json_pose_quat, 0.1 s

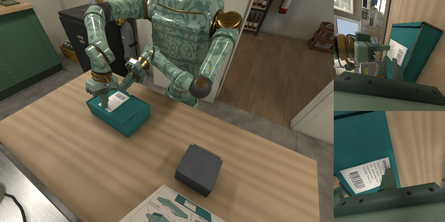R 625 -16 94, 24 -2 -97, 97 0 24, 0. L 518 -10 122, 93 -1 -37, -37 0 -93, 12. Base. Camera 836 442 550, -55 -38 -74, -58 81 2
{"right": {"position": [0.625, -0.016, 0.094], "rotation": [0.093, 0.701, 0.702, 0.080], "gripper": 0.000}, "left": {"position": [0.518, -0.010, 0.122], "rotation": [0.396, -0.583, 0.586, -0.399], "gripper": 0.012}, "base": [0.000, 0.000, 0.000]}

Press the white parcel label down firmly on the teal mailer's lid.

{"right": {"position": [0.625, -0.016, 0.089], "rotation": [0.093, 0.701, 0.703, 0.078]}, "left": {"position": [0.554, -0.009, 0.120], "rotation": [0.370, -0.605, 0.601, -0.369]}}
